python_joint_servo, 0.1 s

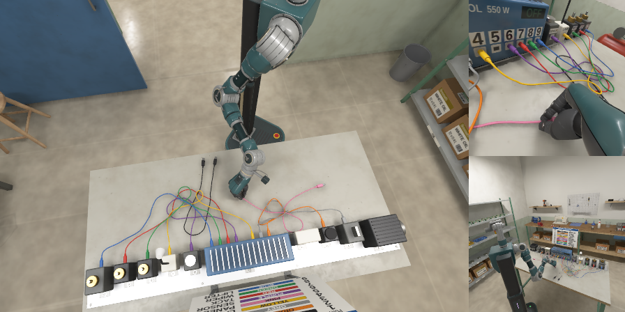R joints -30 11 43 107 -9 -70 94, 181 -570 16, 28 -15 -95, -45 -89 1, 0, tips 14 40 125, 16 53 126, 6 45 63, -10 43 56, -22 42 51. Torso joints 806. Base. Camera 277 -820 1142, -19 34 -92, 86 51 1
arm.servo_j([-0.530, 0.195, 0.749, 1.867, -0.154, -1.216, 1.639])
arm.gripper.move(0.000)
arm.move_thumb(0.014, 0.040, 0.125)
arm.move_index(0.016, 0.053, 0.126)
arm.move_middle(0.006, 0.045, 0.063)
arm.move_ring(-0.010, 0.043, 0.056)
arm.move_little(-0.022, 0.042, 0.051)
torso.move(0.806)
base.move(0.000, 0.000, 0.000)

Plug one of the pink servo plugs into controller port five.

arm.servo_j([-0.554, 0.194, 0.738, 1.883, -0.151, -1.232, 1.676])
arm.move_thumb(0.016, 0.054, 0.121)
arm.move_index(0.018, 0.041, 0.121)
arm.move_little(-0.021, 0.042, 0.050)
